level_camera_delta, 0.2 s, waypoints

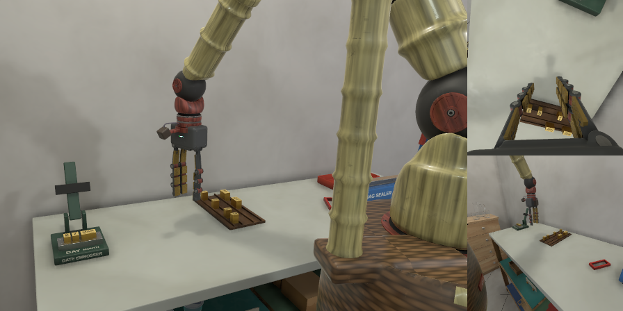R -109 361 997, -1 100 0, -75 0 66, 52. Camera 1281, 1 25 97, 100 -3 0

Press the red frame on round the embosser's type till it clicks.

R548500524500491499500
